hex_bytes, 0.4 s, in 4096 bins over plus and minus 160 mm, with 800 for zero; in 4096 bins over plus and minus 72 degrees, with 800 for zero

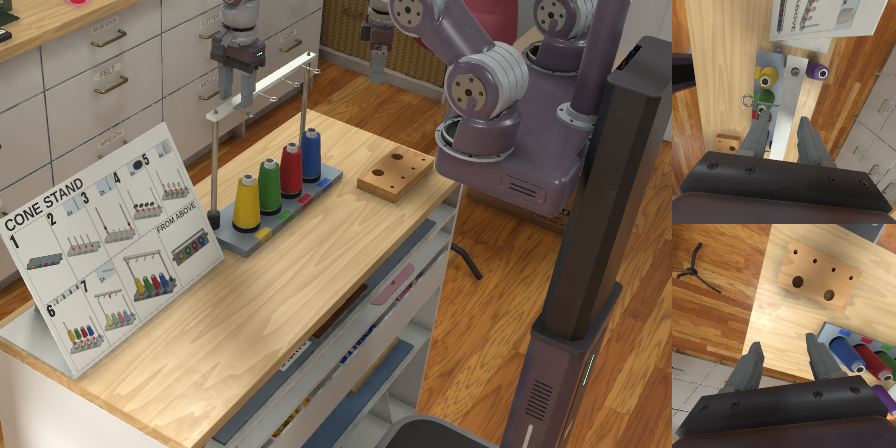R 183 986 1971, -1 100 1, -2 1 -100, 60. L -112 910 1658, -1 100 0, -86 0 52, 40. Base. Camera 1188, 5 59 81, 100 -9 0

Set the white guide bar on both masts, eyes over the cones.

8008008008008008005D481F6FE673800800800928800800800
